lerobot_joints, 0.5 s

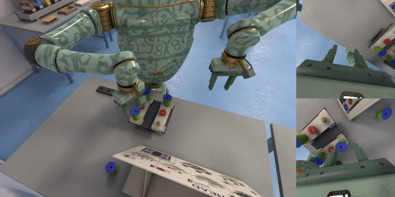R joints 95 40 -91 114 123 -108 68, 424 -149 176, 1 0 -100, 65 -76 1, 52. L joints 124 47 -114 122 132 -93 89, 399 200 228, 1 0 -100, -13 -99 0, 52. Torso joints 354. Base. Camera 788 -118 655, -65 6 -76, 12 99 -3
{"right_j1.pos": 95.1, "right_j2.pos": 40.0, "right_j3.pos": -90.6, "right_j4.pos": 114.5, "right_j5.pos": 122.6, "right_j6.pos": -107.8, "right_j7.pos": 68.2, "right_grip.pos": 47, "left_j1.pos": 123.8, "left_j2.pos": 47.4, "left_j3.pos": -114.3, "left_j4.pos": 121.6, "left_j5.pos": 131.6, "left_j6.pos": -92.8, "left_j7.pos": 88.9, "left_grip.pos": 47, "t1.pos": 353.9, "forward.pos": 0.0, "left.pos": 0.0, "turn_left.pos": 0.0}

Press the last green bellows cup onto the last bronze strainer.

{"right_j1.pos": 89.5, "right_j2.pos": 39.9, "right_j3.pos": -86.7, "right_j4.pos": 94.2, "right_j5.pos": 119.0, "right_j6.pos": -108.4, "right_j7.pos": 44.3, "right_grip.pos": 47, "left_j1.pos": 123.8, "left_j2.pos": 47.4, "left_j3.pos": -114.3, "left_j4.pos": 121.6, "left_j5.pos": 131.6, "left_j6.pos": -92.8, "left_j7.pos": 88.9, "left_grip.pos": 47, "t1.pos": 353.8, "forward.pos": 0.0, "left.pos": 0.0, "turn_left.pos": 0.0}
